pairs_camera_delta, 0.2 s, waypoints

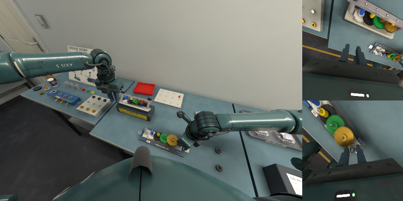R 146 198 482, -14 61 78, 72 -48 50, 22. L -187 -4 518, 0 72 70, 97 16 -17, 21. Base. Camera 542, 0 -72 -70

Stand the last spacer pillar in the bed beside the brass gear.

R: position x=+0 y=-27 z=-20 rotation rx=+0.6 ry=+0.1 rz=+0.0 | L: position x=+0 y=+0 z=+0 | base forward=+0 left=+0 turn_left=+0.0
